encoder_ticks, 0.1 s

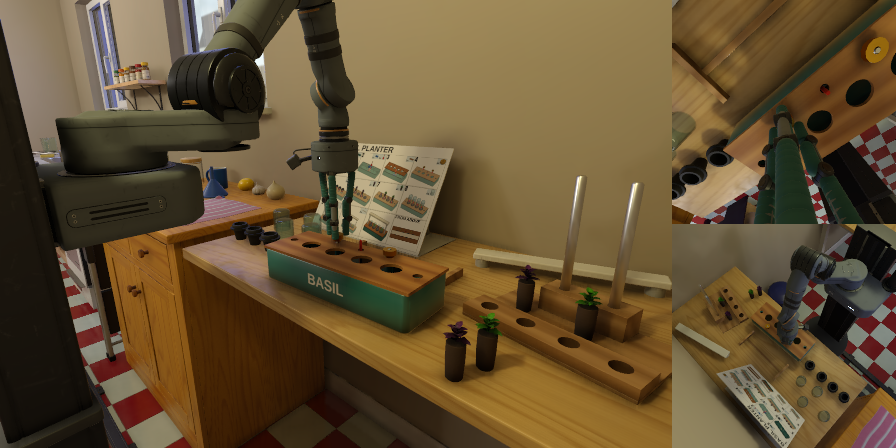R joints 43 -57 35 126 -6 22 4, 470 -36 109, 1 0 -100, 9 -100 0, 26. Torso joints 881. Base. Camera -111 -639 370, 66 69 -28, 72 -70 -2
2536,1403,2445,3483,1977,2295,2091,26,881,0,0,2048

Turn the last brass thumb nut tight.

2515,1434,2441,3495,1977,2287,2404,18,881,0,0,2048
